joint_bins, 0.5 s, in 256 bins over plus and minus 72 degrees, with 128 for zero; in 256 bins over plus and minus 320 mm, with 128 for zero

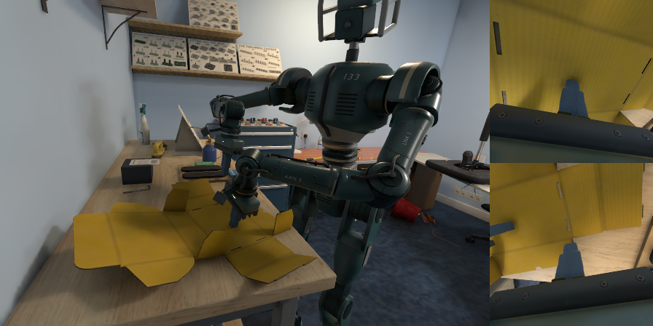R joints 65 49 -76 120 67 -91 71, 401 -179 995, 12 0 -99, -5 -100 0, 0. L joints 50 11 -64 78 58 -82 51, 467 -28 895, -2 -29 -96, -6 -96 29, 0. Torso joints 498. Base. Camera 840 460 1267, -61 -74 -29, -78 62 5

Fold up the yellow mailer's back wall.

114 134 122 147 121 130 142 0 128 128 128 128 128 128 128 0 128 128 128 128
